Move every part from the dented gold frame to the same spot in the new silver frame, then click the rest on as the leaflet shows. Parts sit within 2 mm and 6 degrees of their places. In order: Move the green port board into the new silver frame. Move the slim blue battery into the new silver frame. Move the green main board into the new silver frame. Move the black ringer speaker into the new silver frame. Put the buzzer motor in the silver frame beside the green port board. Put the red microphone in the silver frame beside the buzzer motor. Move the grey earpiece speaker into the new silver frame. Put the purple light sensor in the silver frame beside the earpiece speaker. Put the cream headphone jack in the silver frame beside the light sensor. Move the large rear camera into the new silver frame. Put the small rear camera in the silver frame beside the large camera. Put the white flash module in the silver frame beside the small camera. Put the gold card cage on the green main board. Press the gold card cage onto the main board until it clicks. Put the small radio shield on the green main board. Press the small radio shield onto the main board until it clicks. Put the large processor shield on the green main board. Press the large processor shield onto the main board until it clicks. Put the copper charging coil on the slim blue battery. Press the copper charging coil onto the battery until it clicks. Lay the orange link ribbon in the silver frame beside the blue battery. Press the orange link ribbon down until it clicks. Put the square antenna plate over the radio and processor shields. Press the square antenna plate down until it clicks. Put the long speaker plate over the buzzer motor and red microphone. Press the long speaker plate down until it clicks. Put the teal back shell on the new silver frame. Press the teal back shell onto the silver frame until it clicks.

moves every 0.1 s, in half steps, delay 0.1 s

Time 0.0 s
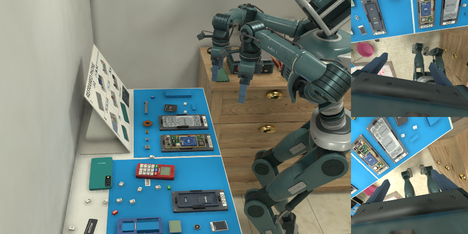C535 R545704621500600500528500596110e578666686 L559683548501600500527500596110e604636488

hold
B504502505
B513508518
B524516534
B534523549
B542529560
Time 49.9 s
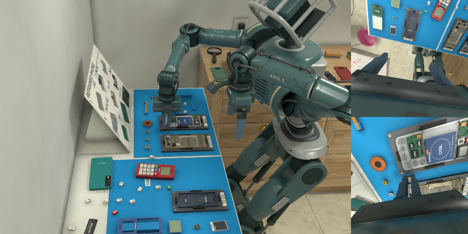C535 R494751597500600500600500508009e518682667 L545683501501600500491500600110e608636461

R497502544
R497502519
R498500504
R500500500
hold
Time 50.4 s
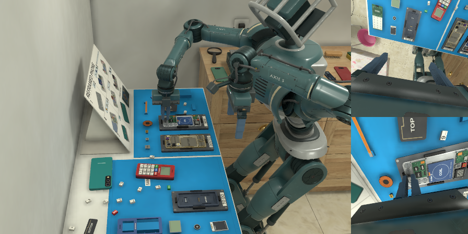C535 R493752608500600500600500508009e522681676 L545683501501600500491500600110e608636461

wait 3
R500506500
R501514503
R501512503
R500506500
hold
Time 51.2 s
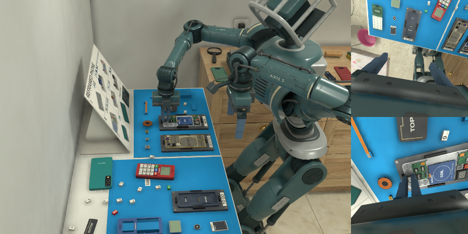C535 R493754608500600500600500508009e522682676 L545683501501600500491500600110e608636461

hold
hold
R500500500500500500510
R500500500500500500503
R500496500
R500486500
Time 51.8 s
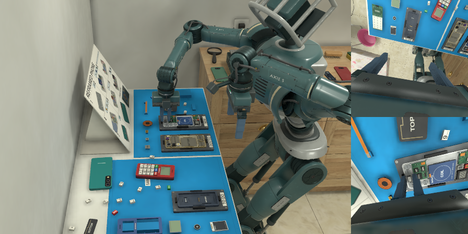C535 R493754608500600500600500508013e522683676 L545683501501600500491500600110e608636461

R501482489498500499500
R503486470494500499500
R503492443487500500500
R506496420480500499500e485506465
R509500405479500498503
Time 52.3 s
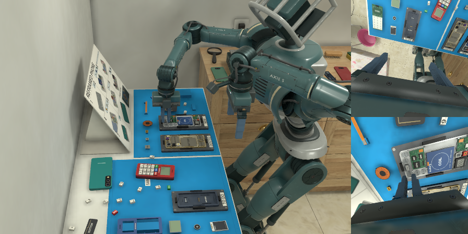C535 R494750599500600493600500508012e521682673 L545683501501600500491500600110e608636461

R508502400476500499500
R506504412479500498500
R505504435485500499500
R504502459489500499500
R502502483
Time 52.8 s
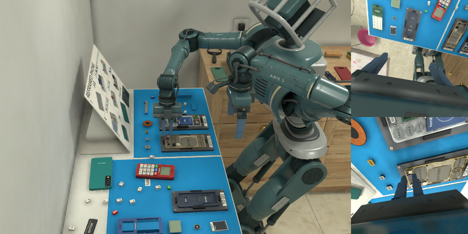C535 R496751576502597476600500508015e517687662 L545683501501600500491500600110e608636461

R502500496
hold
hold
hold
R499506502
R499512502
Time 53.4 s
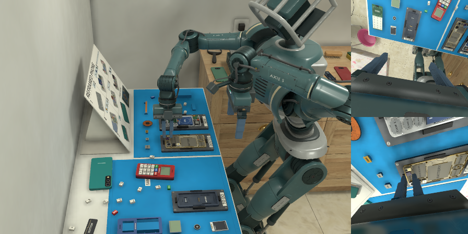C535 R496751575503597474600499508015e517687661 L545683501501600500491500600110e608636461

R502512501
R502508501
hold
R500502500
hold
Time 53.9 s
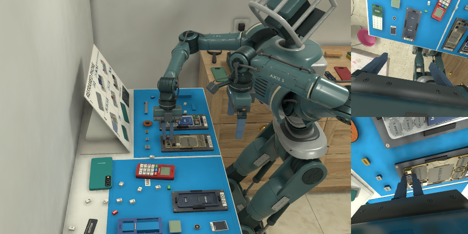C535 R496753576503597474600499508015e517688661 L545683501501600500491500600110e608636461

hold
R500500500500500500497
hold
R500500500500500500497
hold
hold
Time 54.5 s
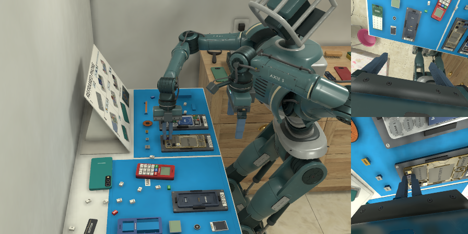C535 R496753576503597474600500508010e517689661 L545683501501600500491500600110e608636461

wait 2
R500496500
R500490500
R501488498
R501488503
R498490521
R494492546
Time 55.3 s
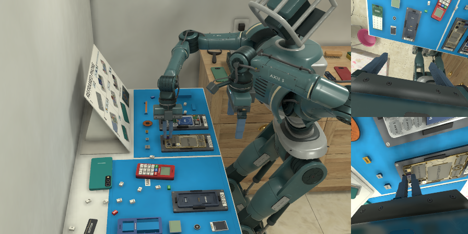C535 R496751576503597474600499508010e517688661 L545683501501600500491500600110e608636461

R491496577
R491498597
R492502604500500500500
R491504602
R492504584
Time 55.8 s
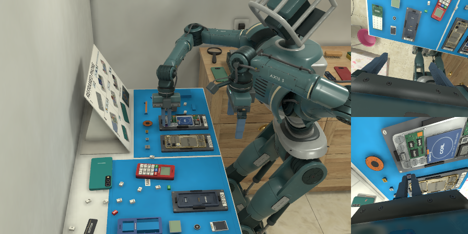C535 R494750597502597474600500508010e524686679 L545683501501600500491500600110e608636461

R496502559e527492539
R497502530e511488517
R500500509e503494506
hold
hold
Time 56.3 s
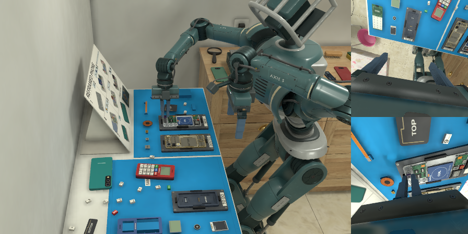C535 R493751610502597474600500508010e530685688 L545683501501600500491500600110e608636461

hold
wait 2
R499508502
R499514502
R500512500
R498506499
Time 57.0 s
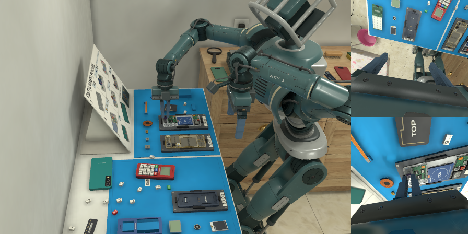C535 R493752610503597474600500508010e530685688 L545683501501600500491500600110e608636461

hold
hold
R500500500500500500503
hold
hold
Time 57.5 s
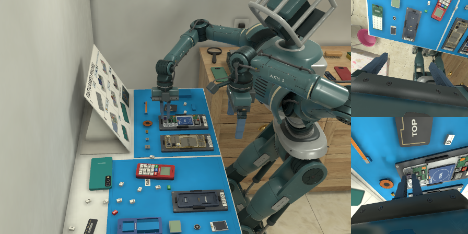C535 R493753610503597474600500508013e530686688 L545683501501600500491500600110e608636461

R500496500
R500494500502500501500
R500494500515500501500
R501498498528500503500
R499498497532500503500
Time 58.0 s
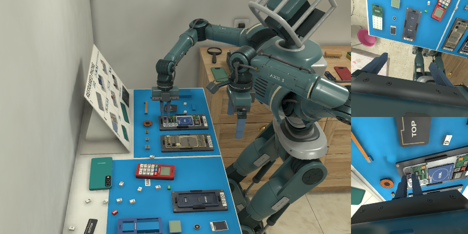C535 R493752610502598482600500508013e529685687 L545682501501600500491500600110e608636461

R501498498533500502500
R500498500521500502500
hold
hold
R500502500498500499487
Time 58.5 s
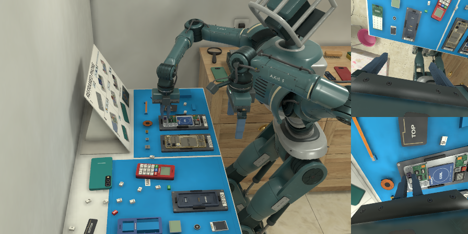C535 R492752610499600500600501508013e523682678 L545683501501600500491500600110e608636461

hold
R500500500
hold
hold
R500506500
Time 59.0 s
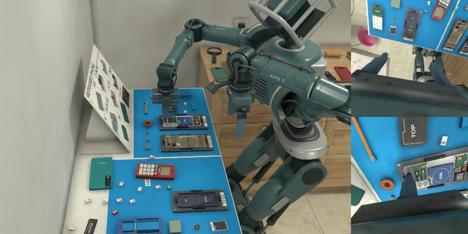C535 R492752610500600500600500508000e523682678 L545683501501600500491500600110e608636461

R500512500
R500518500
R500518500
R500520500
R502516501501500498500
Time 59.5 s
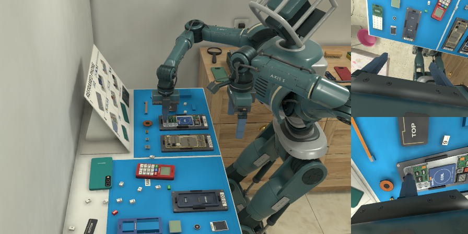C535 R492754610499600499600501508000e523683678 L546682501501600500491500600110e608636461

R502510501
R502504501
R502502501
hold
hold
R500492500
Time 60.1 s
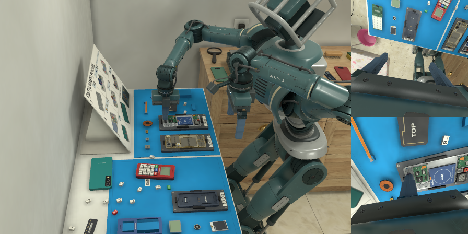C535 R492754610500600500600500508000e523683678 L545683501501600500491500600110e608636461

R502484496
R502482479496500500500
R505488457489500499519
R506494433485500499500
R508498412480500499500
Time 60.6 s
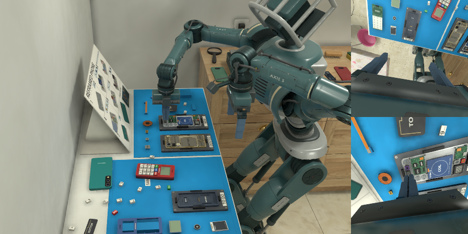C535 R493750604500600495600500508006e522682676 L545682501501600500491500600110e608636461

R509502403476500499500
R508504407476500499500
R508504425482500500500e489514465
R506502446487500500500e492506473
R502502471
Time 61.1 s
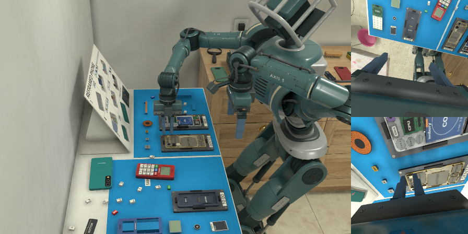C535 R496751581502597476600500508019e518687666 L545682501501600500491500600110e608636461

R500502491
hold
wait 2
R499506502
R502512501
R502512501
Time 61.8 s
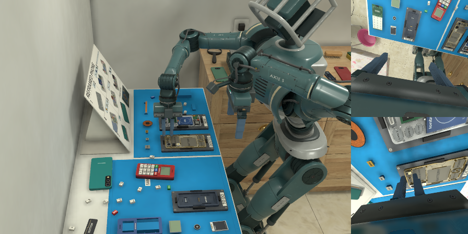C535 R496752578502597474600500508019e518688664 L545683501501600500491500600110e608636461

R500508500
hold
R500502500
hold
hold
R500500500500500500494
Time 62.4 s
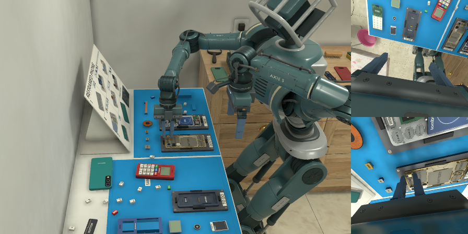C535 R496753578502597474600500508019e518689664 L545683501501600500491500600110e608636461

hold
hold
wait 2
R500496500
R500490500
R500488500
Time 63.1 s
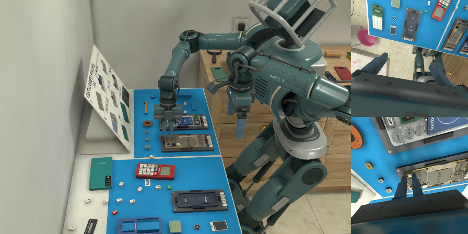C535 R496753578502597474600500508014e518689664 L545683501501600500491500600110e608636461

R500488504
R499490522
R496492546
R492496575
R490498596
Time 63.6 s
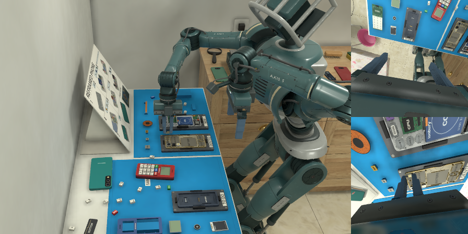C535 R496750583502597474600500508014e519687668 L545683501501600500491500600110e608636461

R491502606
R493504603
R494504583
R496502559
R497502530501500498500
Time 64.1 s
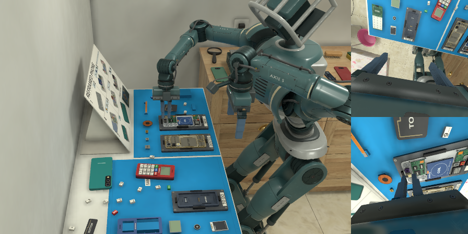C535 R493751609502597474600501508014e530686688 L545683501501600500491500600110e608636461

hold
hold
hold
hold
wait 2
R500508500
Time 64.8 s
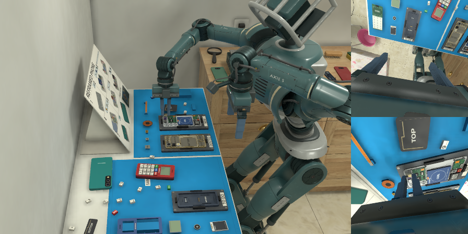C535 R493751613502597474600500508014e532686690 L545683501501600500491500600110e608636461

R500514500
R500514500
R500510500
hold
hold
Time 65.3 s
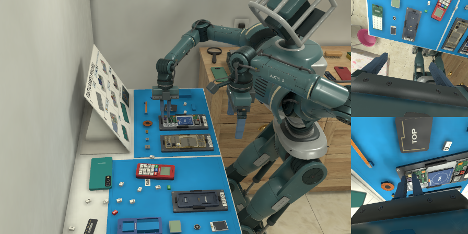C535 R493753613502597474600500508015e532687690 L545683501501600500491500600110e608636461

R500502500500500500504
hold
hold
hold
R500498500
R500492500
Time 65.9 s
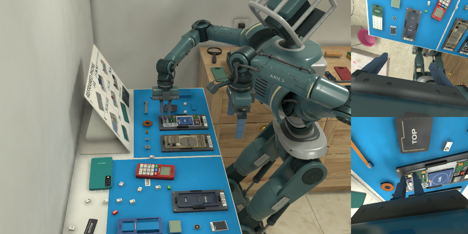C535 R493754613502597474600500508019e532687690 L545683501501600500491500600110e608636461

R499484497500496500500
R501484478504478502500
R503488452508456502500e461490450
R505494423512428504500e444486418
R506498404514408507500e438494390
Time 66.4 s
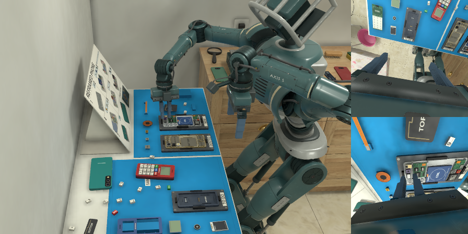C535 R493751606507598479595500532019e528686685 L545682501501600500491500600110e608636461

R507500393513398509500e445494378
R507500393511396513500e457496376
R507502393509396516500e471494380
R507504397505400516500
R506504417502418513500
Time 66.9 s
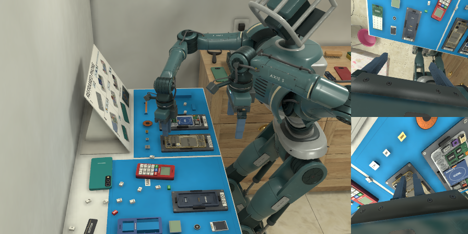C535 R495751577505600498528500596019e514684653 L545683501501600500491500600110e608636461

R504502441502442510500
R501502469499470506500
R499500488
hold
R502500501500500500500
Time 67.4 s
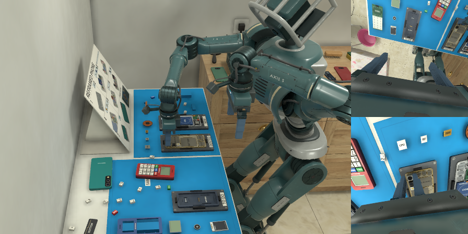C535 R496751566500600500492500600019e514684639 L545683501501600500491500600110e608636461

hold
hold
hold
R500506500
R500512500
R502512501
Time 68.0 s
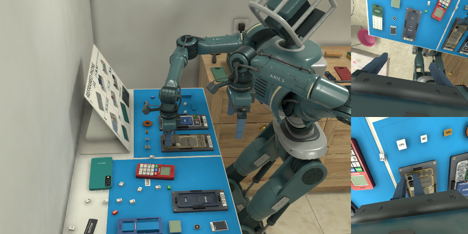C535 R496752566500600500492500600019e514684639 L545683501501600500491500600110e608636461

R502508501
R500506500
hold
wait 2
R500500500500500500495
hold
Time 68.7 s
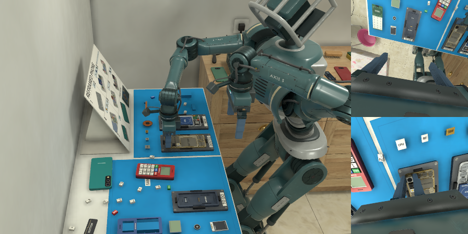C535 R496754566500600500492500600019e514685639 L545683501501600500491500600110e608636461

hold
hold
R500496500
R500492500
R500490500
R500488500
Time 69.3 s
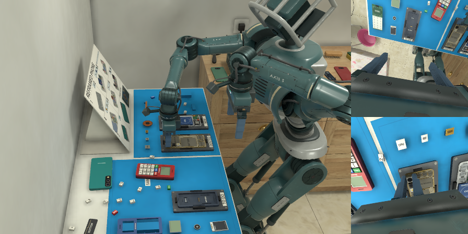C535 R496753566500600500492500600015e514685639 L545683501501600500491500600110e608636461

R500488513
R498490533
R495494561
R493498587
R491502602
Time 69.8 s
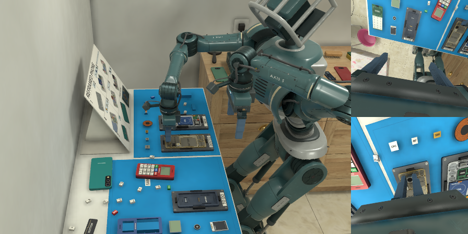C535 R496750574499600500492500600015e514683646 L545683501501600500491500600110e608636461

R491504606
R493504594
R494502571
R494502545
R499500520
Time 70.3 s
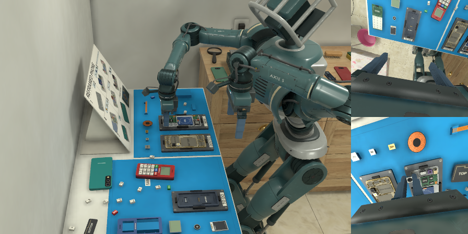C535 R494751599499600500492500600015e519682669 L545683501501600500491500600110e608636461

hold
hold
hold
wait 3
R498508499
R498514499
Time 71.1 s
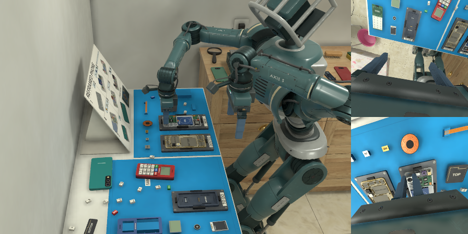C535 R493751601500600500492500600015e519682671 L545683501501600500491500600110e608636461

R500514500
R500510500
R500506500
hold
hold
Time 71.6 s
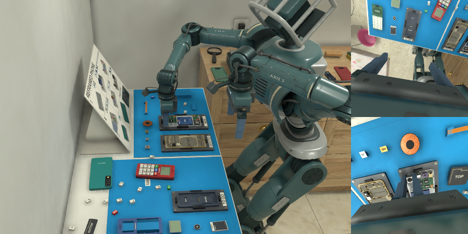C535 R493754601499600500492500600015e519683670 L545683501501600500491500600110e608636461

R500502500500500500504
hold
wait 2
R499496502
R499488502
R502482488499500502500
